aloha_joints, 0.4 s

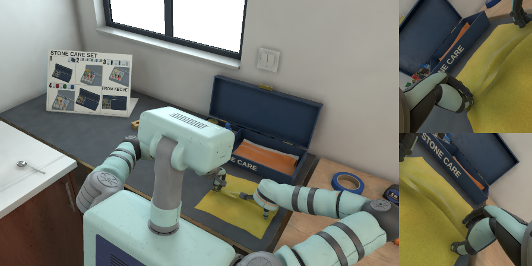R joints 107 63 -97 131 -154 85 -103, 480 -124 18, 3 0 -100, 100 1 3, 44, tips 12 11 104, 17 68 105, 4 67 105. L joints 75 46 -57 124 89 -123 126, 477 76 15, -5 0 -100, -100 0 5, 0, tips 14 -34 103, 18 -45 104, 4 -37 104. Torso joints 179. Base. Camera -280 -297 849, 70 42 -57, 54 -84 3
[1.316, 0.800, -0.994, 2.159, 1.550, -2.151, 2.194, 0.00, 0.014, -0.034, 0.103, 0.018, -0.045, 0.104, 0.004, -0.037, 0.104, 1.870, 1.103, -1.696, 2.284, -2.695, 1.487, -1.790, 0.54, 0.012, 0.011, 0.104, 0.017, 0.068, 0.105, 0.004, 0.067, 0.105, 0.179, 0.000, 0.000, 0.000]

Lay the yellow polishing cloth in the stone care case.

[1.315, 0.799, -0.994, 2.158, 1.549, -2.150, 2.192, 0.00, 0.018, -0.068, 0.082, 0.016, -0.022, 0.091, 0.005, -0.026, 0.097, 1.858, 1.092, -1.718, 2.300, -2.785, 1.507, -1.749, 0.55, 0.013, 0.011, 0.104, 0.017, 0.068, 0.105, 0.004, 0.067, 0.105, 0.179, 0.000, 0.000, 0.000]
